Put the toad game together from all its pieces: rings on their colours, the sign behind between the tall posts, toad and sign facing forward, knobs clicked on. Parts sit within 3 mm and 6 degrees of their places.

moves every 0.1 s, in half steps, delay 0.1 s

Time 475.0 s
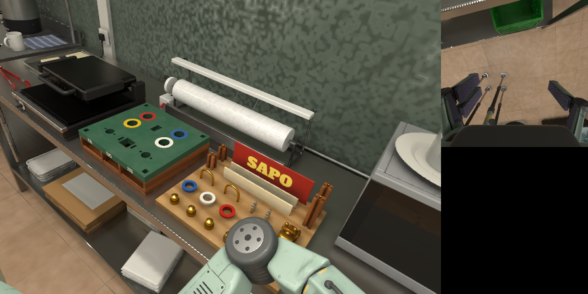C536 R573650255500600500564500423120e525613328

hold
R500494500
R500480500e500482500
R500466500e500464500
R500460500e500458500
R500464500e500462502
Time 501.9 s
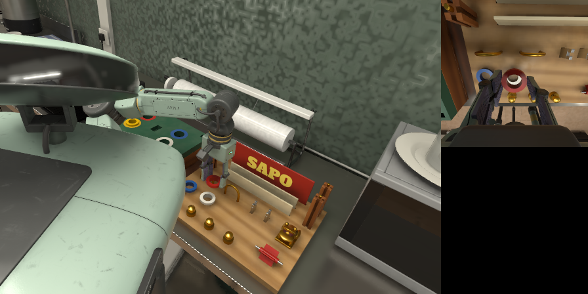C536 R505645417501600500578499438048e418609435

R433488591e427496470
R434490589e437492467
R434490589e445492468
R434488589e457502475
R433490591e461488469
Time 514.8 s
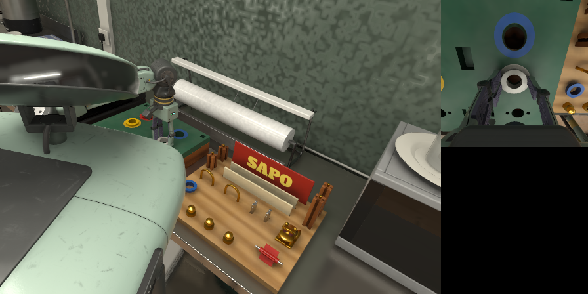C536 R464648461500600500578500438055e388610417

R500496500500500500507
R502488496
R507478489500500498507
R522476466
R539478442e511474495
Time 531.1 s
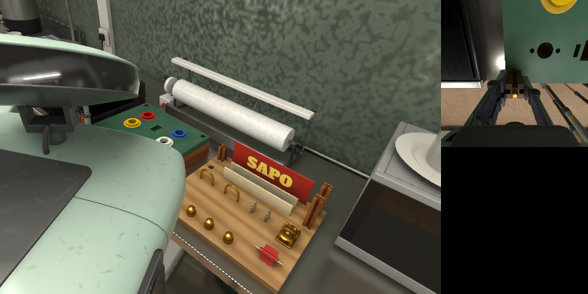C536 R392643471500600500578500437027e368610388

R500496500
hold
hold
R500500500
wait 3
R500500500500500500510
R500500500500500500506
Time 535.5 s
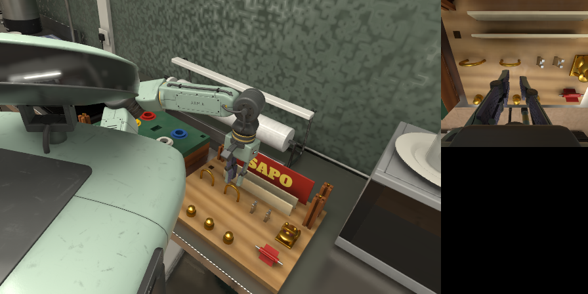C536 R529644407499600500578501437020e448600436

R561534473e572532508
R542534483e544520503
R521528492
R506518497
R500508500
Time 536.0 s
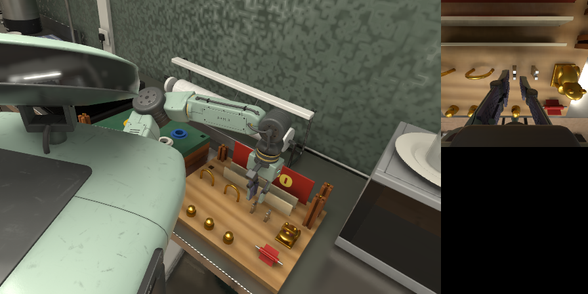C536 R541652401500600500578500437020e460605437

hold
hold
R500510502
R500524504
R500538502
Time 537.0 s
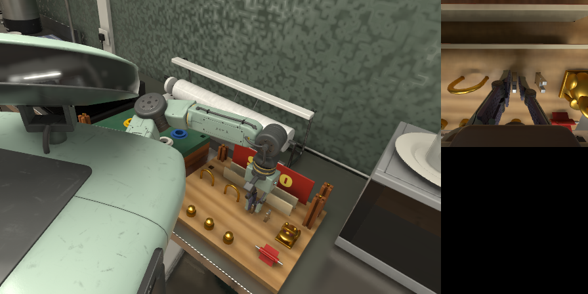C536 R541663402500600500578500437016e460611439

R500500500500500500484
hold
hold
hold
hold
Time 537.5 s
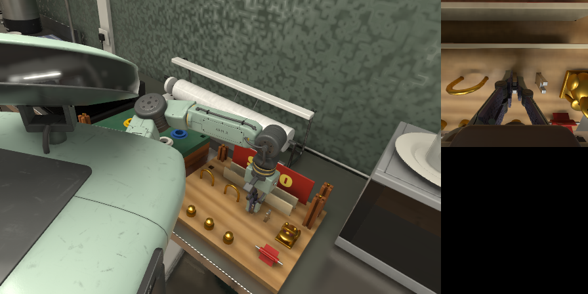C536 R541663402500600500578500437007e460611439

hold
hold
hold
R500498500
R500490500
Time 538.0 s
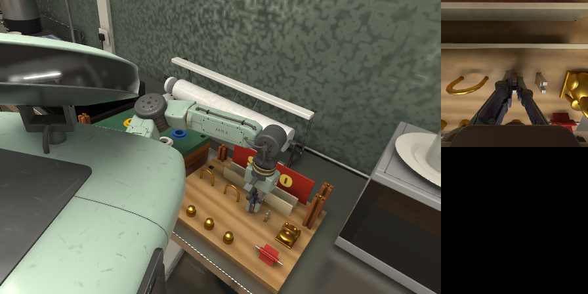C536 R541662402500600500578500437007e460611439

R500478500e499484494
R500460500e497476492
R494442503e497472490
R477424511e477470491
R457418521e458472493
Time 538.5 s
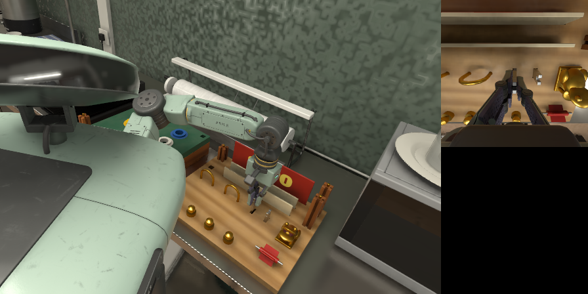C536 R539650403500600500578500437007e457605437

R436426535e436480497
R421444541e422492499
R410462548e409504500
R406476550
R402484551
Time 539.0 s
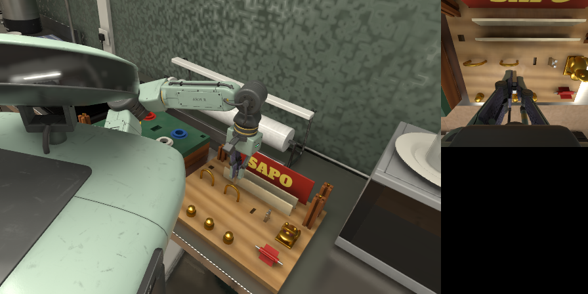C536 R520636412501600500578499437007e435604437

R399492553e395512482
R399496553e389500467
R397496553e390496457
R400496551e397494450
R402496551e402488439
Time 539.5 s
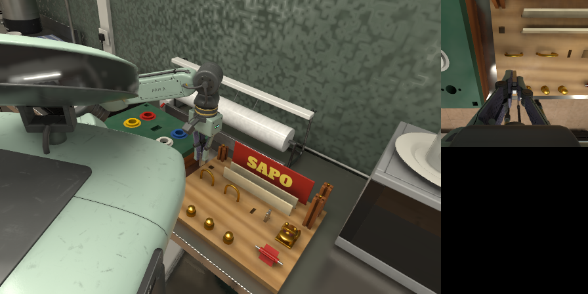C536 R493633427501600500578499437007e405605427

R404496552e416496442
R401496553e424496439
R403496554e432500442
R404496552e442494439
R401498553e446502444
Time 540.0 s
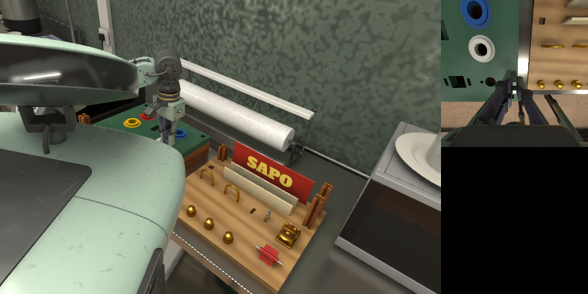C536 R466632441501600500578499437007e385604411

R401498553e456500447
R401500553e463496450
R404502552e470500458
R408508548e476494459
R414514545e480498466
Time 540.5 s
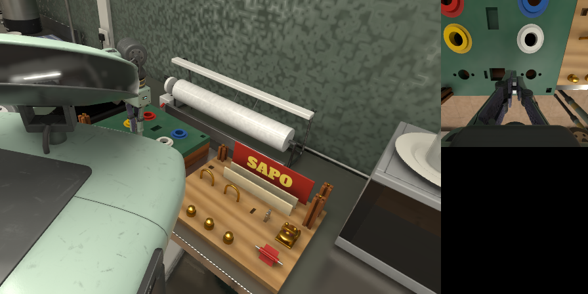C536 R436633456501600499578499437007e375604398

R431524537e482512480
R455534525
R478534514
R493524505
R502514500
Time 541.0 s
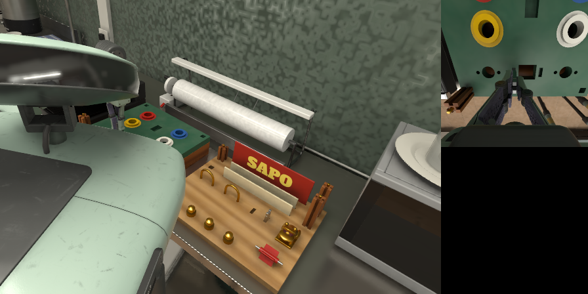C536 R425640462500600500578500437007e372609395

hold
R500502500
hold
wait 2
R500502500
R500504500500498500500
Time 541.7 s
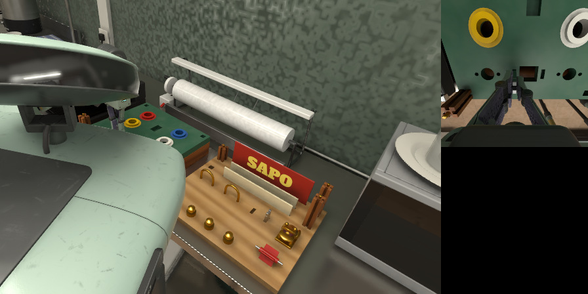C536 R425641462500600500578500437007e372609395

R498506502
R498510502
R500512500
R502510498
R500512500
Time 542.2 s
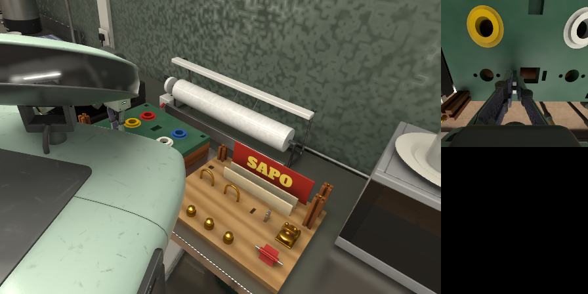C536 R425643462500600500579500438007e371610395

R500514500
R500516500
R500516500
R500518502
R500516502
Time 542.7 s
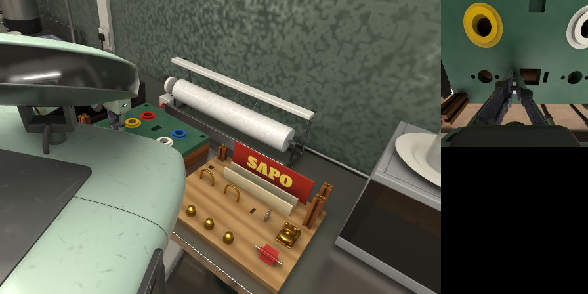C536 R425646462500600500579500438007e370612395

Re498498496
hold
hold
R500504500
R500502500500500500510
R500500500500500500506
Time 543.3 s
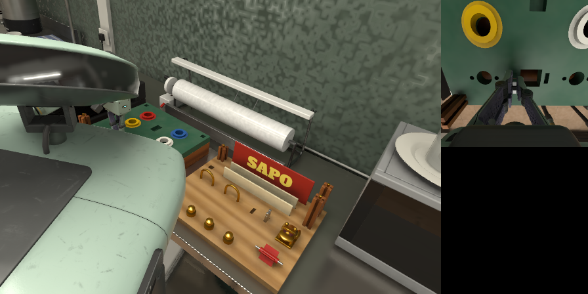C536 R425646462500600500579500438007e370611395

hold
hold
R500498500500500500507
R500488500
R502474500
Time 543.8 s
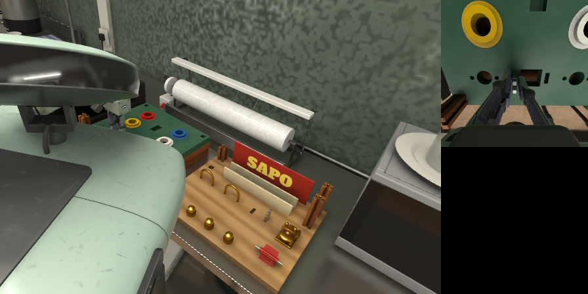C536 R425646462500600500579500438016e371611395

R506456497
R515446490
R541452476e518464504
R566462465e521462506
R584478455e523470513
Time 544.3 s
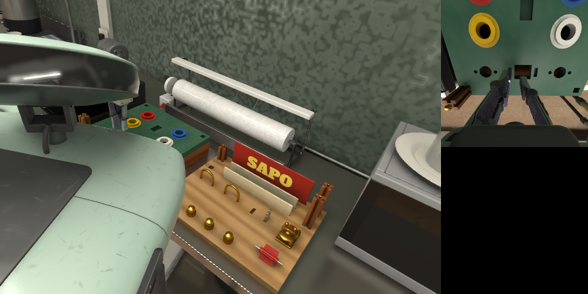C536 R434633457500600500579500438020e375603396

R592492450e524474517
R592500448e526474519
R594504448e530474521
R592510450e533480528
R592512450e537502548
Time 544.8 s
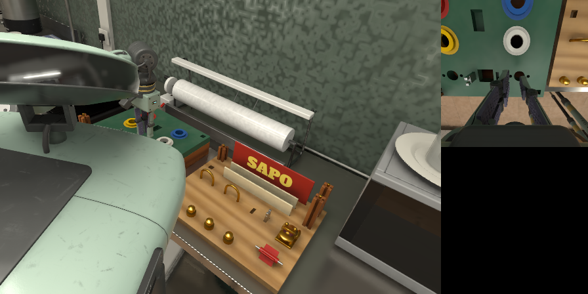C536 R457633445499600501579501438020e383596402

R590510450e543502551
R590512450e550502554
R590512450e558502557
R594512450e568506562
R594512450e576506561
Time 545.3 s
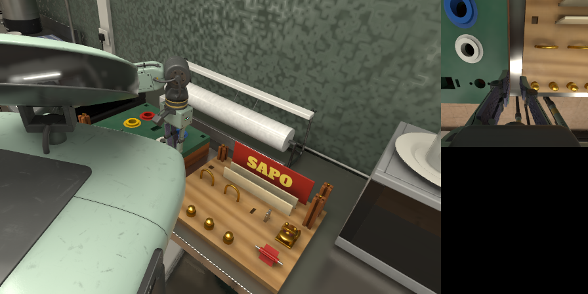C536 R482636431499600501579501438020e398596417

R592512450e584510560
R592510450e591506552
R592510450e597508549
R590512450e600508541
R590512450e605514536
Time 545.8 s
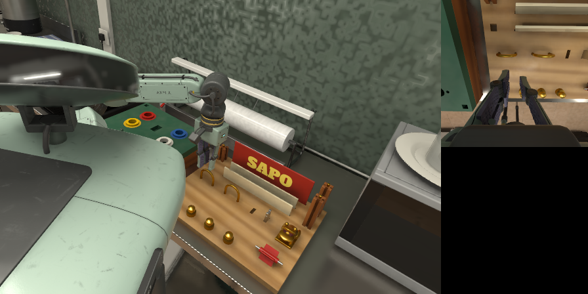C536 R510639416499600500579501438020e424598432

R592512450e610516528
R590512452
R590514452e604506508
R590516452e610520506
R588522454e603516497
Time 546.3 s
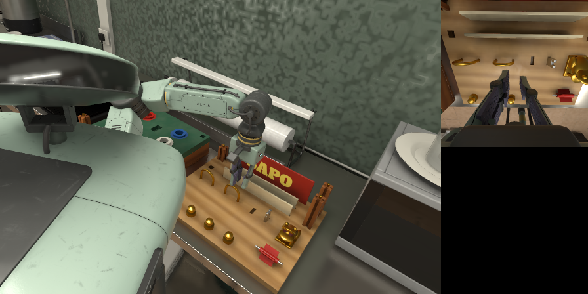C536 R535643402499600500579501438020e454601436

R583526457e588506488
R566528465e566502485
R545530475
R525528489
R508520499
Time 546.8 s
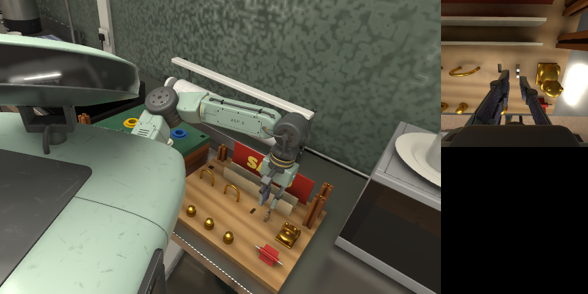C536 R551650394500600500579501438020e471603433

R500512500
hold
hold
hold
R500512502
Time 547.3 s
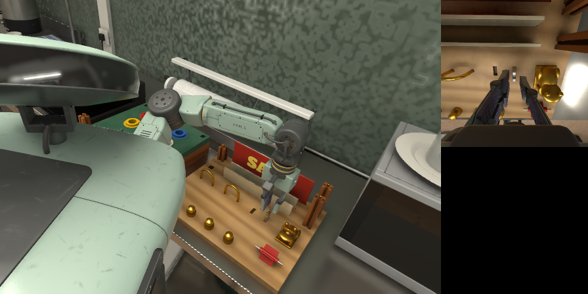C536 R551652394500600500579500438020e471604434

R500524502
R500536502
R500542500500502500496
R500536500
R500520500
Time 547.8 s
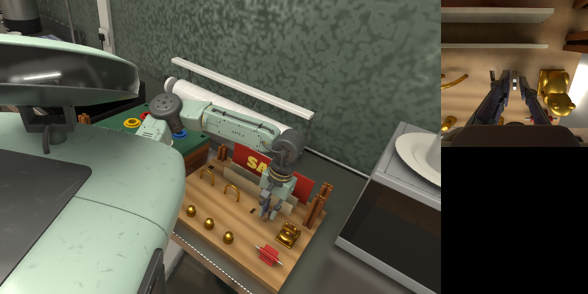C536 R551661394500600500578500437016e471608436

R500508500e500498500
R500502500e500494498
hold
R500500500498498500484
R500500500
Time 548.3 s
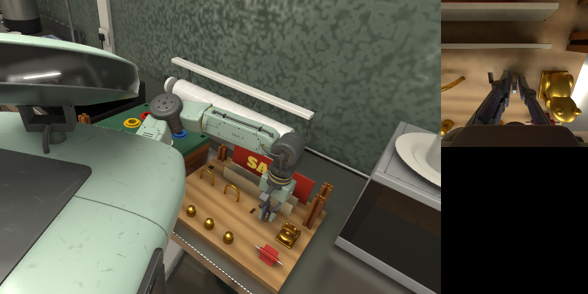C536 R551663394500600500578500438013e471608436

R500500500500500500500
hold
hold
hold
hold
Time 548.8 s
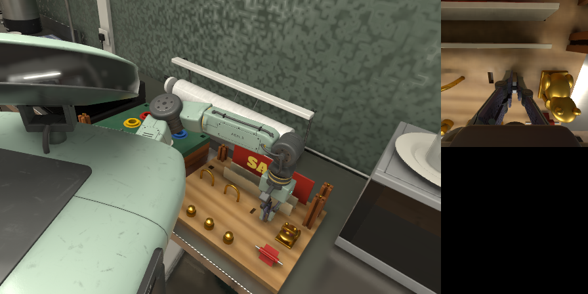C536 R551663394500600500578500438007e471608436

hold
R500498500
R500490500
R500480500
R500462502
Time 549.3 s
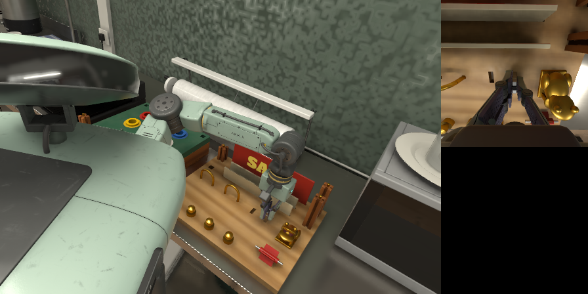C536 R551659394500600500578500438007e471607435

R496446504
R477430509e477468493
R457422521e454464495
R436430533
R421446541
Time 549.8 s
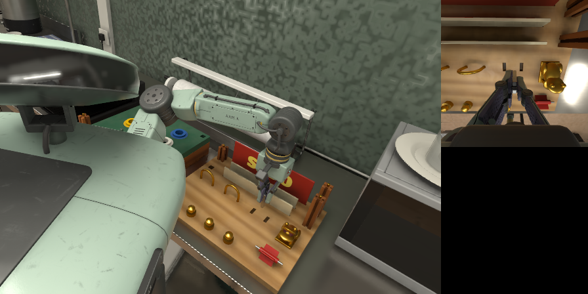C536 R540641399501600500578499438007e461600435

R410464548
R406478550e404508509
R404488550
R404492548
R404496550
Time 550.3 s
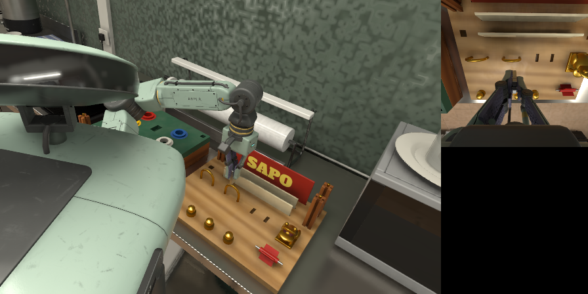C536 R517636411501600500578499438007e435604437

R402496551e395512482
R402496551e391498468
R404496550e392494458
R404498552e397494450
R404498552e400490438
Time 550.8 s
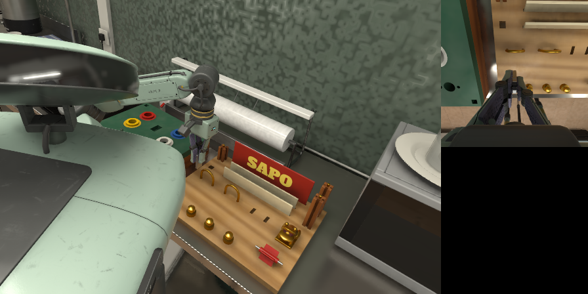C536 R488635426501600500578499438007e406606428

R404496550e412496440
R404494550e421496437
R406496548e434500442
R406498548e439496437
R406500550e446498440
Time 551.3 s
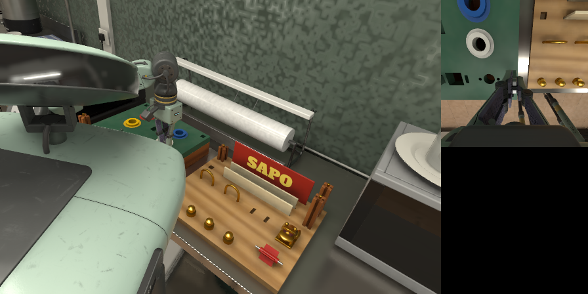C536 R464634438501600499578499438007e384605410

R404502552e453494438
R412504546e463502452
R419510543e471500456
R440518532e478494461
R459524522e485498474
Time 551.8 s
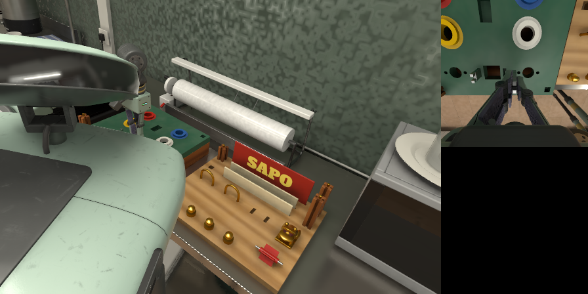C536 R441636450500600499578499438007e374605397

R481526512
R496522504
R500514500
hold
hold
